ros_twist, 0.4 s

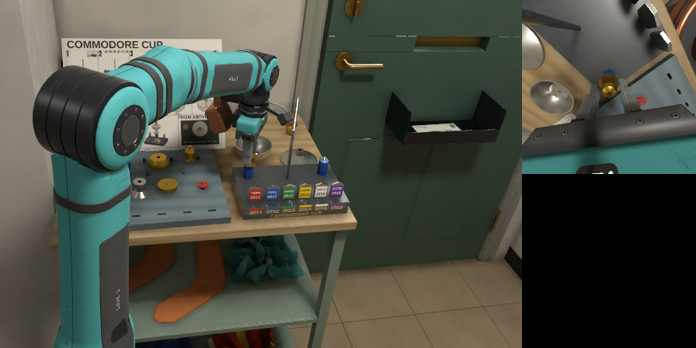R 610 -216 880, 1 0 -100, -97 22 -1, 34. Camera -502 -244 1590, 82 0 -57, 5 -100 8

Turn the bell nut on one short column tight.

twist: {linear: {x: -0.001, y: -0.002, z: -0.001}, angular: {x: 0.00, y: 0.00, z: -0.86}}
gripper: {position: 0.027}
